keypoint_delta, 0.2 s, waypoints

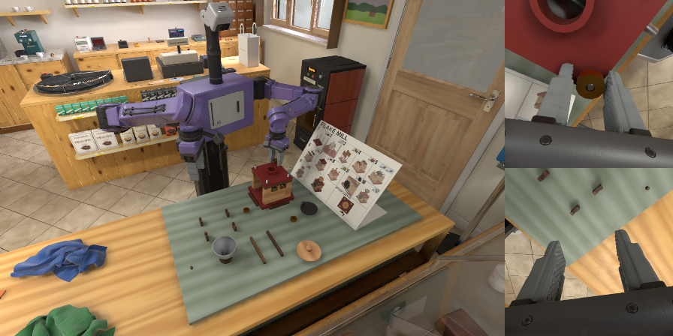R -179 492 658, 0 100 0, -10 0 -99, 54. L 102 658 953, 1 100 0, -72 0 69, 34. Base. Camera 816, 0 59 81, 100 1 0

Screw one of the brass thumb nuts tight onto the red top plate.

R500499500500501501500501501 L499499500479500471521500532 B500500500
